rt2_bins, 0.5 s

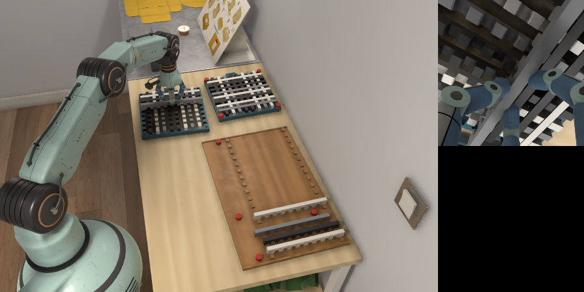R 99 -684 61, 0 0 -100, 67 -74 0, 26, tips 0 -9 146, 23 14 147, -23 14 147. Base. Camera -702 254 1073, 37 -59 -72, -85 -53 0

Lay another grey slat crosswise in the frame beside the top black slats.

0 128 128 117 128 128 128 235 128 128 128 128 128 128 128 128 128 128 128 128
